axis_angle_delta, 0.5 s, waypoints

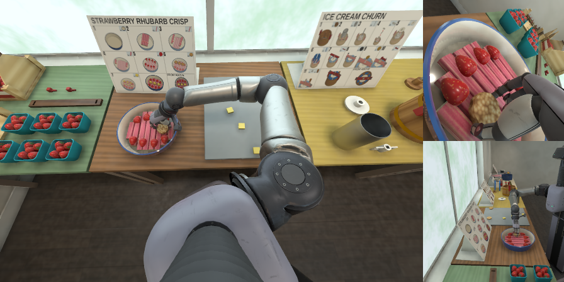R 461 36 34, 1 1 -100, 40 91 2, 29, tips 13 12 105, 13 69 105, 6 38 53, -8 36 47. Base. Head -26 67. Camera 103 -27 580, 35 -17 -92, -44 -90 0

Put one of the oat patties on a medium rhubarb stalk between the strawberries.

position: 0.2 -0.8 2.8; rotation: 0.38 0.20 -0.90 0.3; gripper: 3.8; thumb: 0.0 -0.7 0.0; index: 0.0 0.6 0.0; middle: 0.0 0.0 0.2; ring: 0.0 0.0 0.2
base: 0.0 0.0 0.0
head: 0.0 -0.1
